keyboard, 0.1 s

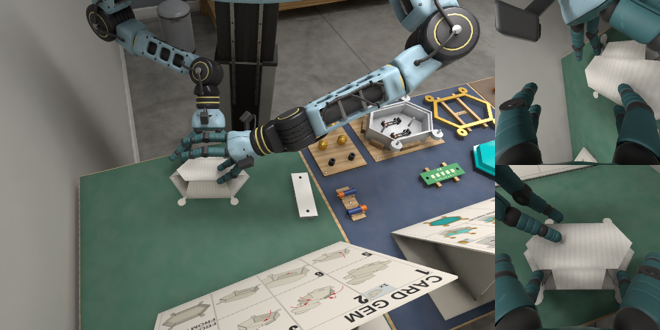R -88 624 441, 2 71 -71, -100 1 -2, 112, tips 19 -92 115, 19 93 115, -19 69 129, -19 -62 132. L -87 546 382, -85 53 1, 53 85 6, 112, tips 18 65 131, 19 -65 131, -19 -65 131, -19 65 131. Base. Camera 654, 1 82 57, 100 -2 0

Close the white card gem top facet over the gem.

R> r2 w1 x1 L> a1 f1 w1
